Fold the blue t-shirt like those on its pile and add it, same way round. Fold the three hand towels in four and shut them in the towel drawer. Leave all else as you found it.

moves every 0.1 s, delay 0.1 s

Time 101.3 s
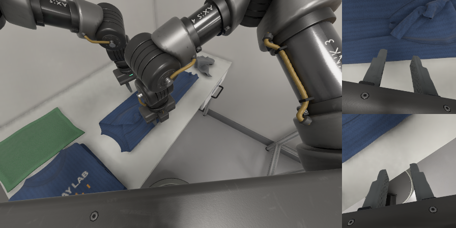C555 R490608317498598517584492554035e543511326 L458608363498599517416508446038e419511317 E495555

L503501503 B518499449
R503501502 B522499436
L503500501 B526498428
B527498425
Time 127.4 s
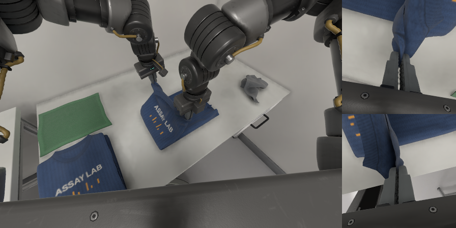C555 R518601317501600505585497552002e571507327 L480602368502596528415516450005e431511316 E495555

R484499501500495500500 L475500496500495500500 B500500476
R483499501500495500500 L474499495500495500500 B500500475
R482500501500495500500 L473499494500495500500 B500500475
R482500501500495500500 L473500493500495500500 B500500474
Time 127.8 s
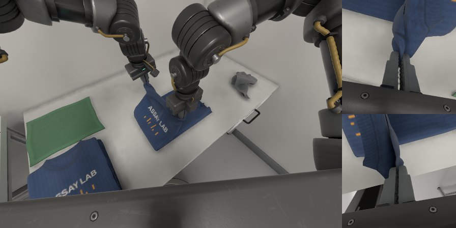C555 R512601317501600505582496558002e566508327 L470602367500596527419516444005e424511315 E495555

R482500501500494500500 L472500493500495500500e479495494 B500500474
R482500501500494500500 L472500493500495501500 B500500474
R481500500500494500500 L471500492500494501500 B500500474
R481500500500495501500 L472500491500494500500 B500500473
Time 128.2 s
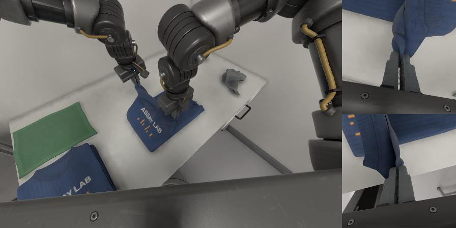C555 R505601318500600505577496563002e559508327 L460602364498596527422516439005e415509313 E495555

R481500499500495500500 L472500491500494500500 B500500474
R481500499500495500500 L472500490500495500500 B500500475
R481500498500494500500 L472500489500495500500 B500500476
R481500498500494500500 L472500489500494500500 B500500476
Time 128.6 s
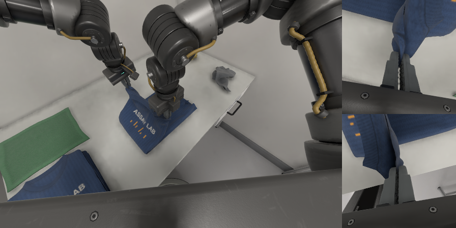C555 R496602318500600505572497569002e552509326 L448602360496596527428516433005e405509310 E495555

R481499498500494500500 L473500489500494500500 B500500476
R482500498500495500500 L475500489500495501500 B500500477
R483499498500495500500e486498495 L475499489500495501500e482496489 B500500478
R484500497500495500500e486498495 L477499489500495500500e483496489 B500500479
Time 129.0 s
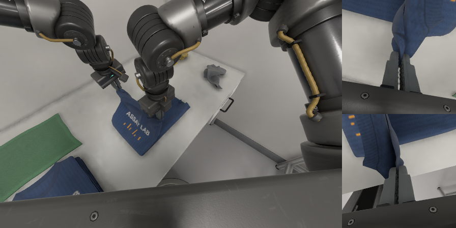C555 R489602317499600505567497574002e546509325 L438602356494596527433516428005e397508306 E495555

R484499497500495500500e486498495 L478499489500495500500 B500500480
R485500497500495500500e487499496 L478500489500495500500 B500500481
R485500497500496500500 L479500490500496500500 B500500483
R486500497500496500500 L480500490500496500500 B500500484
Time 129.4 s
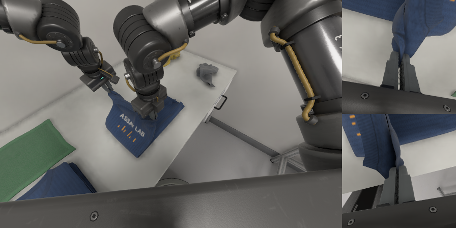C555 R484601316499600505563497578002e541508324 L431602352493596526437516424005e392508303 E495555

R487500497500496500500 L482500490500496500500 B500500485
R489500497500496500500 L484500490500496501500 B500500486
R490499497500497500500 L485500491500497501500 B500500488
R491499497500497500500 L487500492500497501500 B500500490
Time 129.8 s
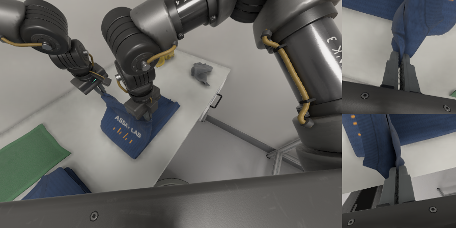C555 R479601315499600505558497581002e536509322 L424602348491596526441516421005e386508299 E495555

R491500497500497500500 L487500492500497500500 B500500492
R492500498 L489500493 B500500493
R493500498500498500500 L491499494500498500500 B500500495
R495500498 L493500495 B500500496
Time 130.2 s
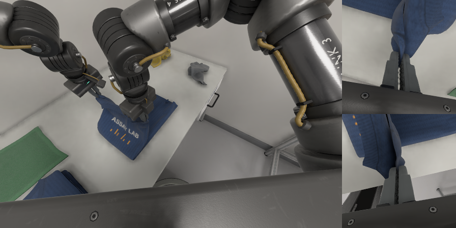C555 R476601314498600505556497583002e534509321 L420602346490596526444516419005e382508296 E495555

R496500498 L495500496500499500500
R497499499500499500500 L495500497500499500500
R497499499 L496499498
R498500499500499500500 L497500498
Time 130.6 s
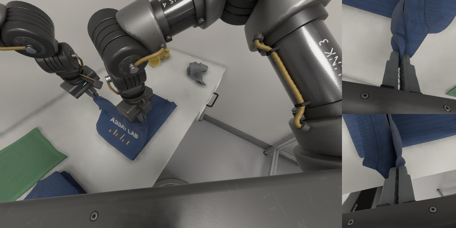C555 R474601314498600505555497584002e532509320 L418602344490596525445516418005e380508295 E495555

R500500499 L499500499
hold
hold
hold
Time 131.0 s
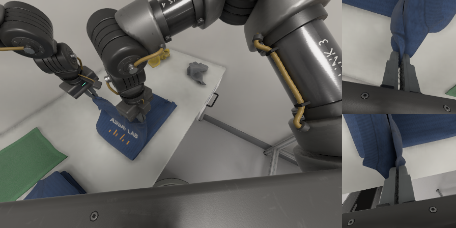C555 R474601314498600505554497584002e532509320 L417602344490596525445516418005e380509295 E495555

R505506507499500499500 L505506507499500499500
R509512514498500499500 L509511514497500499500
R513517520497500499500 L513516520496500499500
R513517521497500499500 L513516522496500499500
R513516520 L513516520496500499500
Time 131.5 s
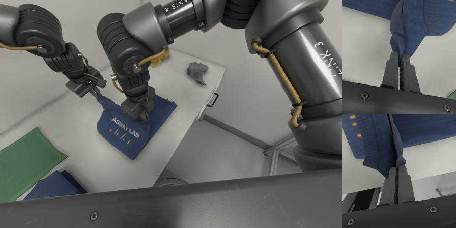C555 R477606319499600502554498584002e535513323 L421606349491597522445513418005e385512301 E495555

R512516518498500499500 L511515518497500498500
R512516518498499499500 L511515518497500498500
R512516518497499499500 L511516519497500498500
R513516519497500499500 L512516519496500499500
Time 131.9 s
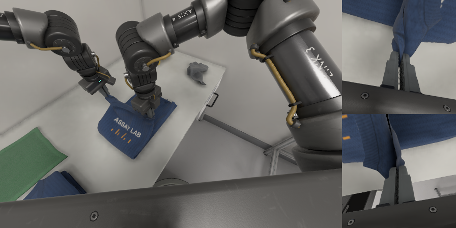C555 R482612326501600500554500584002e539518327 L425612356494598517445511417005e391517308 E495555

R513516518497500499500 L512516518496499499500
R513516517498500500500 L512515518496500499500
R512515517498500501500 L511516518497500499500e516521515
R512515517497500501500 L510516518497500498500
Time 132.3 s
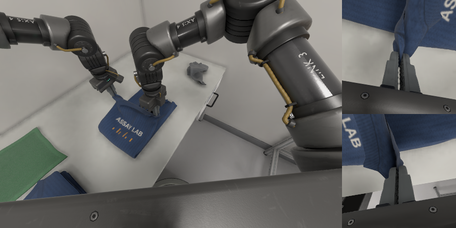C555 R486618333501600496554503584002e542522329 L430618363495599511446507416005e398523313 E495555

R511516517497500501500 L511516517497500498500
R511516517497500501500 L511515517496500498500
R512516516497500501500 L511515517496500499500
R512515516497500502500 L511515517497500499500
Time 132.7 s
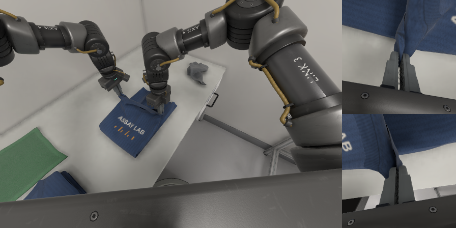C555 R491624339500600492554507584002e546527332 L434624370498600506446504416005e406530318 E495555

R511515515497500502500 L511516517497500499500
R512515516497500501500 L510516516497500498500
R511514515497500501500 L509515515497500499500
R507510510 L506509510498500499500
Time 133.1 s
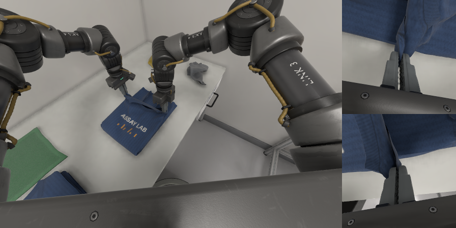C555 R495630345498599488554512584002e548532333 L438630376500600501446501416005e416537322 E495555

hold
L500500501
hold
hold
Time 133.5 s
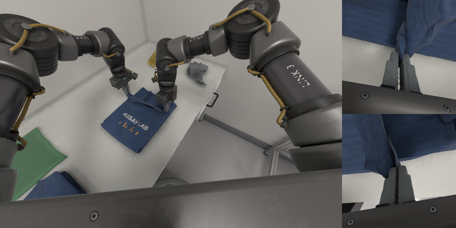C555 R496632347497599487554513583002e549533334 L439632378500600500446500416005e418539323 E495555

R501500500
hold
hold
hold
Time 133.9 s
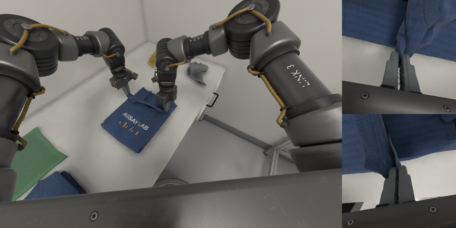C555 R496632347497599487554513583002e549533334 L439632378500600500446500416005e418539323 E495555

hold
hold
hold
R504501505 L503501504502500501500
R507503510 L506503509504500501500
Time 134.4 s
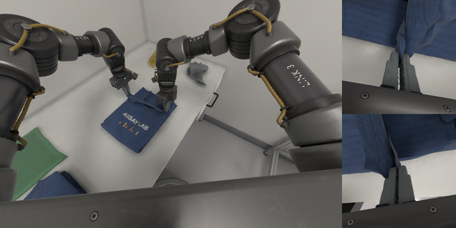C555 R496632347497599487554513583002e549533334 L439632378500600500446500416005e419539323 E495555

R510504514 L509504512506500500500
R510504515 L509505512506500500500
R510504515 L509504512507500500500
R509504515 L509504511507500500500
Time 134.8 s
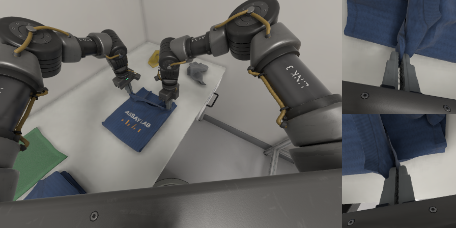C555 R500633353497599487554513583002e550535334 L442634382500600508446506416005e420540324 E495555

R510504515 L509503512507500500500
R510504515 L509504512506500501500
R510504514 L509504512506500501500
R510504514 L509504512506500500500
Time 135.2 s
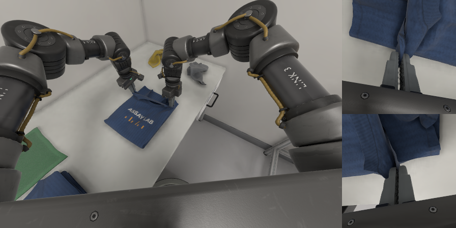C555 R503635358497599487554513583002e551536335 L445635386499599515446512417005e421542324 E495555

R509504514 L508504512506500500500
R509504514 L508504512506500500500
R509504515 L509504512506500501500
R510504515 L509504512507500501500
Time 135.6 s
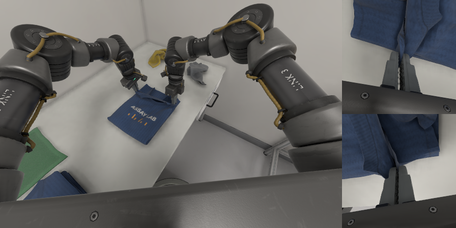C555 R507636364497599487554513583002e551538335 L449637391499597523446519418005e424544325 E495555

R510504515e500508501 L509504511507500500500
R510504514e500509501 L508504510506500500500
R506502509e500508501 L505502507504500500500
Re499502500
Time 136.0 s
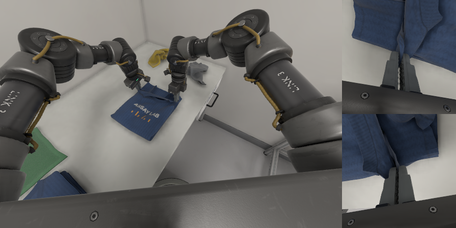C555 R510637369497599487554513583002e550541335 L452638395499595530446525419005e425546325 E495555

hold
hold
hold
hold
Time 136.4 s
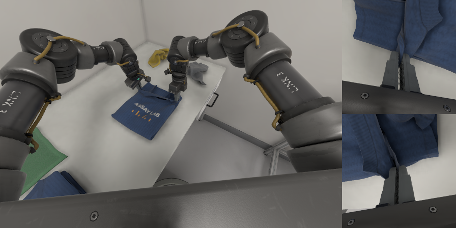C555 R510637369497599487554513583002e550541335 L452638395499595531446525420005e425546325 E495555

R498492495 L497492496499500500500
R495484490501500500500 L493484492498500500500
R492477487502500499500 L491477489498500500500
R492477487 L491477488498500500500
R492478488502500499500 L492478489497500500500
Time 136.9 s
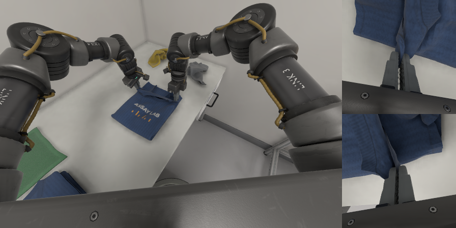C555 R508632366498599489554511584002e552535335 L450632392499596529446524419005e420540324 E495555

R493478489 L492479490497500500500
R494479490502500500500 L494479491497500500500
R494478490 L494478491497500500500
R495479490501500500500 L494478491
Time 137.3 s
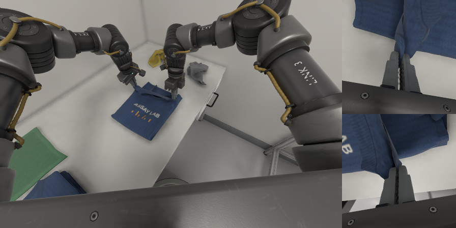C555 R505624362498600491554509584002e553528333 L447624389499597525446521418005e417534322 E495555

R495479491501500499500 L494479492
R495481491502500499500 L494479493
R495481492 L494479494
R496481492 L495479493
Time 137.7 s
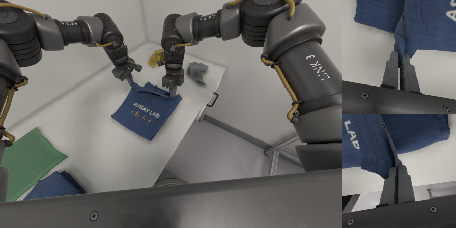C555 R504617359499600493554507584002e554524332 L445617386499597524446520418005e414530321 E495555

R497481494501500500500 L496480494
R497487495 L498487496
L499494499
hold
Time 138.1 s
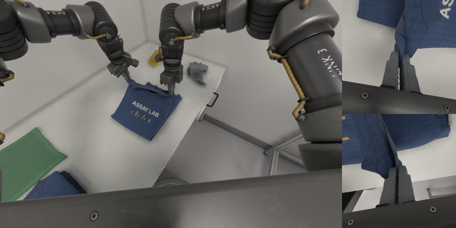C555 R502610357498600495554505584002e554520331 L444610384499597524446520418005e411525319 E495555

hold
hold
hold
hold
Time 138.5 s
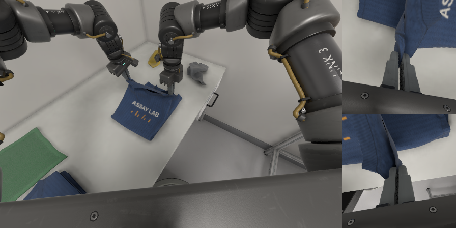C555 R502610356498600495554505584002e554519331 L444610384499597524446520418005e411525319 E495555

R501500499
L501500500
hold
hold
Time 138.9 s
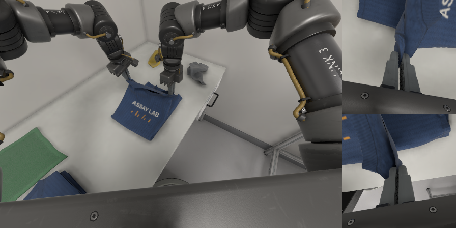C555 R502610356498600495554505584002e554519331 L444610384499597524446520418005e411525319 E495555

hold
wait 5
R503498503 L502498503501500500500
R505497507 L504497507502500500500
R507497510 L507497510503500501500
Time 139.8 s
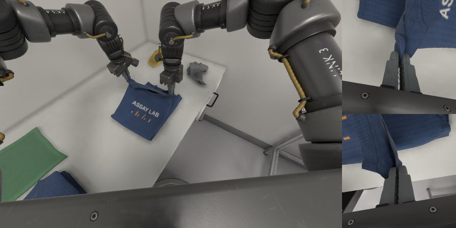C555 R503610357499600495554505584002e555519331 L445610384499597524446520418005e412525319 E495555

R507497510 L507497510503500501500
R507497510 L507497510503500501500
R506497510 L506497510503500500500
R506497510 L506497510503500500500
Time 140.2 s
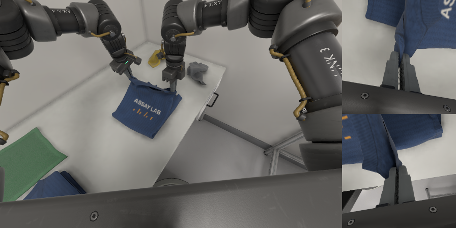C555 R505609361498600494554506584002e555519331 L447609388499596528446523419005e416525320 E495555

R506497509 L506497510503500500500
R507497509 L506496510503500500500
R507497509 L507497510503500500500
R507497510 L507497510503500500500
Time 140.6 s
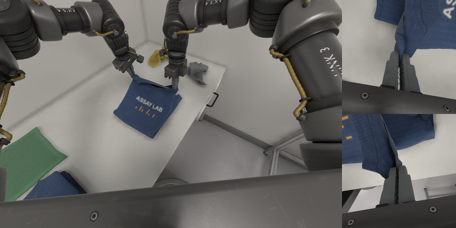C555 R507608364498600494554505584002e555519331 L449608392499595531446526420005e418525321 E495555

R506497509 L506497509503500500500
R504498506 L504497506
hold
hold
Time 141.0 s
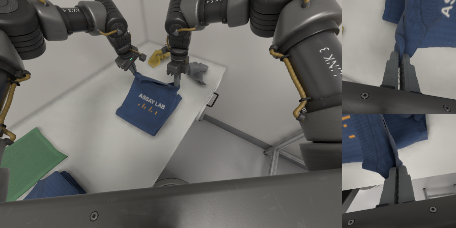C555 R509607367498600494554506584002e555519331 L451607395499594534446528421005e420526321 E495555

hold
hold
R503508504 L502508504501500500500
R505516508501500499500 L504516507503500501500
R507522510 L506523510503500501500
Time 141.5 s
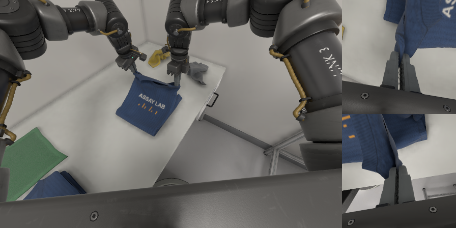C555 R509607368499600495554505584002e555519331 L452607395499594534446528421005e421526321 E495555

R507522511 L507523510504500500500
R506521509 L506521510504500500500
R506521508501500500500 L506521508504500500500e507514504
R505521508 L505520507504500500500
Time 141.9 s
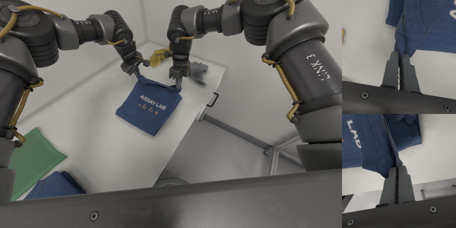C555 R512616372499600495554504584002e554525332 L454616399499592538446531422005e423533323 E495555

R506521508 L505521507503500500500
R505521507501499500500 L505521507503500500500
R505521507 L504522506503500501500
R504521506502500500500 L504521505
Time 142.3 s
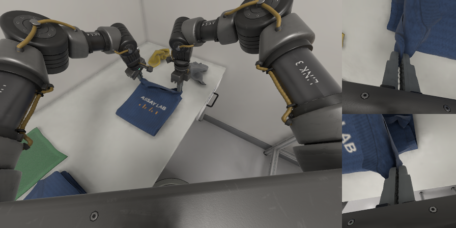C555 R514625375499600496554503584002e554532334 L456625402498591542446535423005e426540325 E495555

R504520506 L504521505502500500500
R504520506502500499500 L504521505502500500500
R504521506 L504521505503500500500
R503520505502500500500e502520503 L503521504
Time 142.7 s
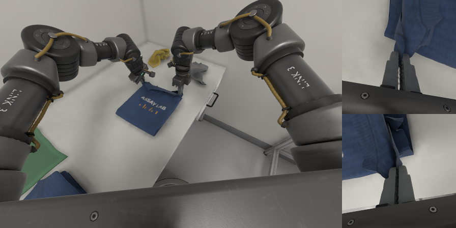C555 R515632377500600498554502584002e553536335 L458632404498590544446536424005e428545325 E495555

R503519504e506514503 L503520503502500500500e502520500
R502512502501500500500e503512502 L502513502
L501506500501500500500
R500500500
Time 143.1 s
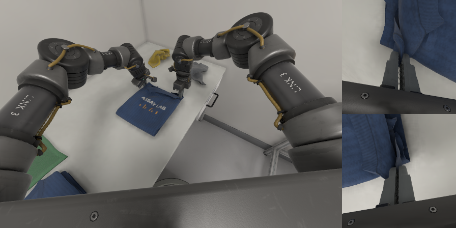C555 R516639379499600500554500584002e554542336 L459639405498589546446538425005e430552325 E495555

hold
L500500500
hold
hold
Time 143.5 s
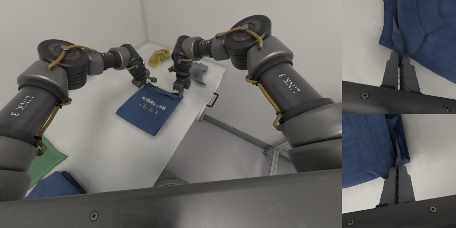C555 R516639379500600500554500584002e553543336 L459639405498588547446538425005e429552325 E495555

R500500500
hold
hold
R501502502500500500510 L501501502500500500506
R502503503500500500520 L502502503500500500517
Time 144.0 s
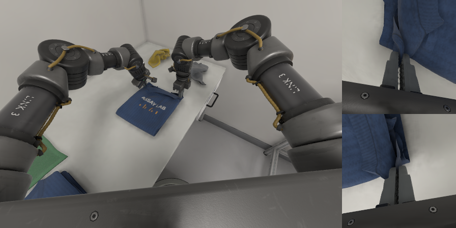C555 R516639379500600500554500584002e553543336 L459640405498588547446538425005e430552325 E495555

R503503504 L503502504
R504502505501500500513 L503501505500500500521
R505500508502500500500 L505500507
R507498511503500499507 L506498509500500500507
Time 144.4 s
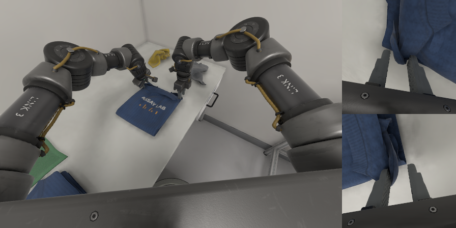C555 R518640381500600501554499584028e553544336 L460640407498588547446538425028e433554326 E495555

R508496512504500499500 L506496510
R507495511504500499500 L505494508
R504492506504500499500 L503492504499500500500
R499489501503500499505 L501489499497500500505
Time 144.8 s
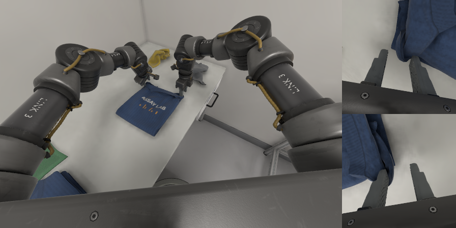C555 R520639385501600505554495584035e554543336 L462639410498589546446538425035e437555326 E495555

R496484496503500499500 L498484495497500500500
R494480493503500500500 L496480491496500500500
R492475490504500500500 L494475487496500500500
R489472486503500499505 L493471484496500500505
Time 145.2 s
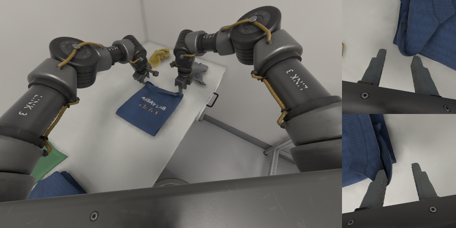C555 R518631383502600510554491584040e557537335 L461632407498591542446534423040e436549326 E495555

R486468482503500499500 L491467480496500500500
R484467481503500499500 L489467479496500500500
R489476486 L492477485
R495489493 L496490493
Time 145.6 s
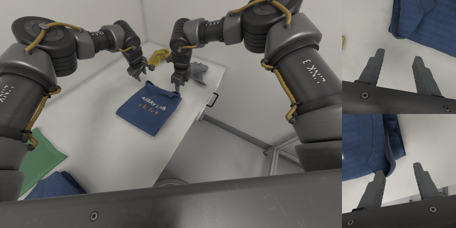C555 R514621377503599514554487583045e558530334 L458621401498592538446531422045e429540325 E495555

L500499498
hold
hold
hold
